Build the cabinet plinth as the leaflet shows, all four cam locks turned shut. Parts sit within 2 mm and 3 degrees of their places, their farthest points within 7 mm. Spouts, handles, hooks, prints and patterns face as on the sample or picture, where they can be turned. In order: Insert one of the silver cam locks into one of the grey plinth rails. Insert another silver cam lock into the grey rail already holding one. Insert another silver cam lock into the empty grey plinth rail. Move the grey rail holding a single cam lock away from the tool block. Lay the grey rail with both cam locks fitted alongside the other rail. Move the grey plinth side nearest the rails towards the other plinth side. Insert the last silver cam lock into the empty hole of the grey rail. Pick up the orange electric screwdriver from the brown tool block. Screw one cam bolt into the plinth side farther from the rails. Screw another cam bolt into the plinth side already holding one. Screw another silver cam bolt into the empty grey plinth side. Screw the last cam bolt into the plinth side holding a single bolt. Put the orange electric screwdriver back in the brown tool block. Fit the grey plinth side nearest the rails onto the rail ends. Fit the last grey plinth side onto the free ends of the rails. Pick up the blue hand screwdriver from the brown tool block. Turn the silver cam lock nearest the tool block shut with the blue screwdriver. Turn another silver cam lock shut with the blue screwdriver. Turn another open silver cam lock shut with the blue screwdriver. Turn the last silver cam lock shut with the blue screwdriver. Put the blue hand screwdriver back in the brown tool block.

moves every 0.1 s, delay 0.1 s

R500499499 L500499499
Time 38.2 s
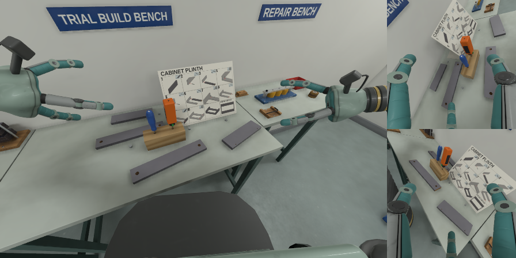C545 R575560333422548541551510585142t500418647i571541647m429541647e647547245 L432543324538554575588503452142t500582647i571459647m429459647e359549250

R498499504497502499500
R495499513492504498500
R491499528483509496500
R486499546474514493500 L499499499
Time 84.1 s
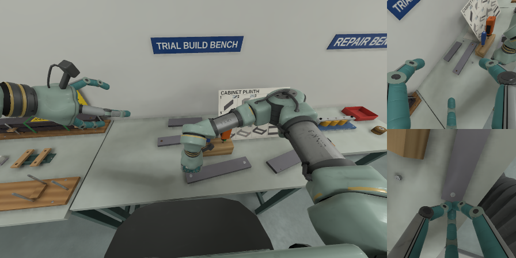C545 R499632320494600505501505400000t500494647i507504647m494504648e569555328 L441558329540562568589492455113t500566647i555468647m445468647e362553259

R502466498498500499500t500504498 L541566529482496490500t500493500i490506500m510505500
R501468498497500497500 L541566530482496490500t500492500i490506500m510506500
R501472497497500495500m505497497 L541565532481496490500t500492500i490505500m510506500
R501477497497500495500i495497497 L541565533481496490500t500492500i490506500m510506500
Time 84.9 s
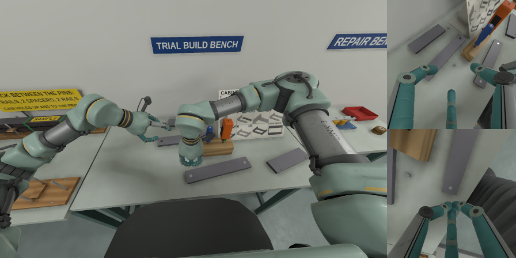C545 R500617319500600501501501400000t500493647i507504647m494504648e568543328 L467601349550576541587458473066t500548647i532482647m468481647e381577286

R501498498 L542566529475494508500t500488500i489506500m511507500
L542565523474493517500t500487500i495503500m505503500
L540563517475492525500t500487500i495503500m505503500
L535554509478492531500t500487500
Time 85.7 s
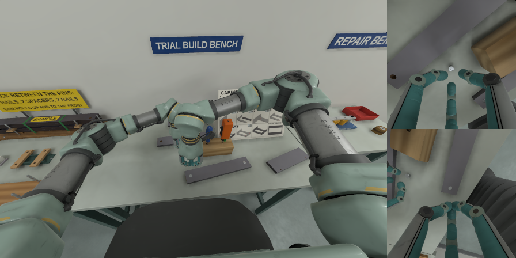C545 R500617319500600500501500400000t500493647i507504647m494504648e567542327 L488639359505600501600495504009t500519643i508495641m492495641e429576315

Lt500482492i483510488m517510488
Lt500504503i510494505m490494505
Ri495498497 Li513491507
Rt500504498m505498497
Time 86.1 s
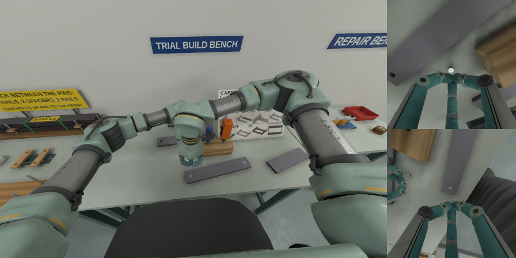C545 R500617319500600501501501400000t500493647i507504647m494504647e567542328 L489641359500600500600500505005t500513643i509496642m492496642e433575316

hold
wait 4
L500498498
R499499499 L500498497
hold
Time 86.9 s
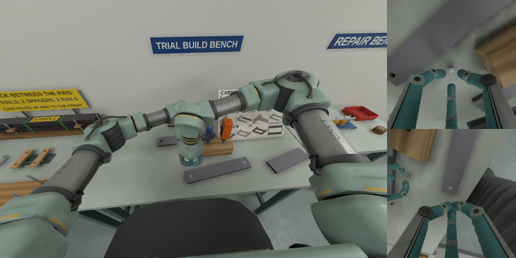C545 R500617319500600500501500400000t500493647i507504647m494504647e567542328 L489641359500600500600500505027t500522647i519489647m481489647e433575316

hold
hold
L493496497502495500500
L484493494505488500500
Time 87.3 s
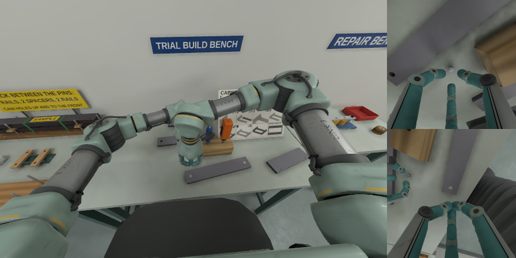C545 R500617319500600500501500400000t500493647i507504647m494504647e567542328 L489641359500600500600500506027t500522647i519489647m481489647e433575316

L469488490510477500500
L455485486514468499500e445500484
L441485481516460497500e432496477
L432487476517455494500e426493470
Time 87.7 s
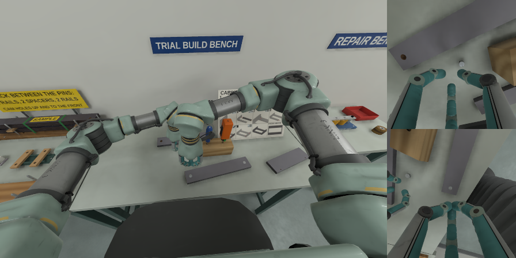C545 R500617319500600500501500400000t500493647i507504647m494504647e567542328 L476637356498599513593497535027t500522647i519489647m481489647e417575312

Ri495497497 L428491471515453491500e423496461
L428495467513453488500
L429499464509453486500
L429502464506453485500
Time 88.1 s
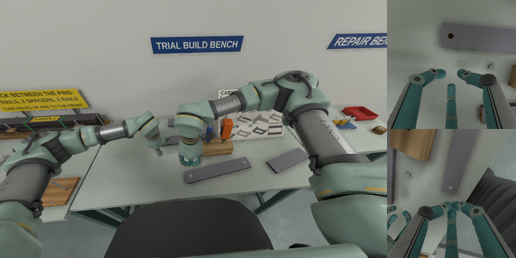C545 R500617319500600500501500400000t500493647i507504647m494504647e568542328 L456635348499596527568481571027t500522647i519489647m481489647e398574302

L430505463502452484500
L431508463497451483500
L437510464492449485500
L445510468486448487500
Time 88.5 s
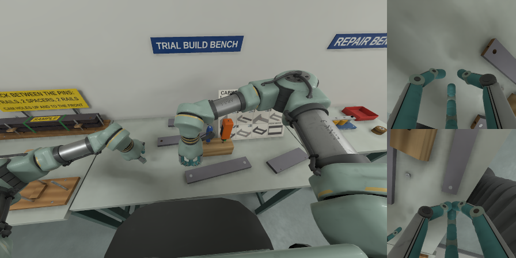C545 R500617319500600501501501400000t500493647i507504647m494504647e568542328 L431637336501596527511473596027t500522647i519489647m481489647e375579277

L460508476482452491500
L475505485480458495500
L488503491482468498500
Rm505497497 L495501495486478500500
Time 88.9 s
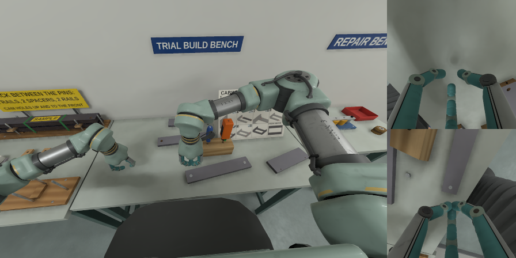C545 R500617319500600501501501400000t500493647i507504647m494504647e568542328 L421640329501600508462493592027t500522647i519489647m481489647e373580273

L498500497491487500500
hold
hold
hold
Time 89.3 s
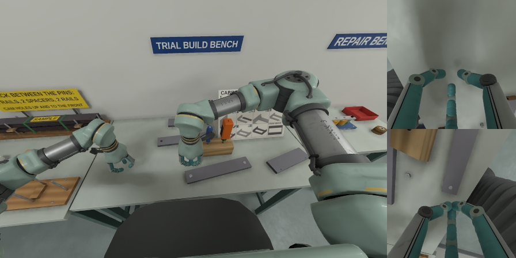C545 R500617319500600500501500400000t500493647i507504647m494504647e568542328 L420641328500600500452500588027t500522647i519489647m481489647e374580274

hold
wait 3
L502498500
hold
hold
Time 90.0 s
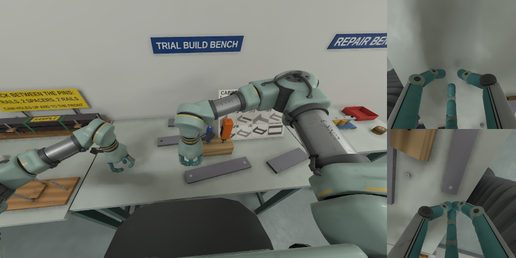C545 R500617319500600501501501400000t500493647i507504647m494504647e568542328 L420641328500600500452500588027t500522647i519489647m481489647e374580275

hold
B500499499
B499493496
B498481489
B496467482
